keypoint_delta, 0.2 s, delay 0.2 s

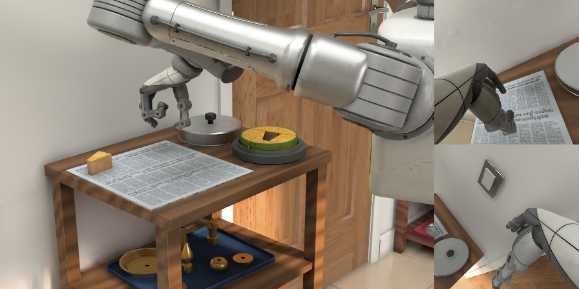R 27 216 1737, 0 100 0, -91 0 42, 104, tips 9 -10 133, 25 112 135, 7 113 135, -11 113 131. L -115 467 1463, -1 100 0, 89 0 -45, 25, tips 15 -22 122, 17 -79 123, 7 -47 80, -11 -44 71. Camera 546, 0 33 94, 100 1 0

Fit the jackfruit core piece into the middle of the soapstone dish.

R500500500500500500500500500 L402502463496501502506501501t500499500i500501500m500500500r500500500
